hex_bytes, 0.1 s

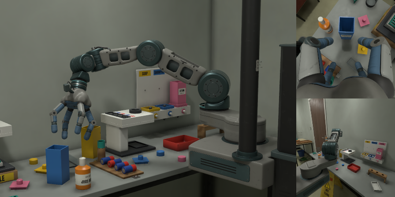R -277 381 1573, -12 88 -46, -52 34 78, 101, tips 0 -60 158, 60 0 158, 0 60 158, -60 0 158. Base. Camera 528, 0 16 99, 100 1 0

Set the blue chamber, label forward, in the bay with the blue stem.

8067FF80D7FF7FE7F35F0800800800800800800800800800800800800800800800
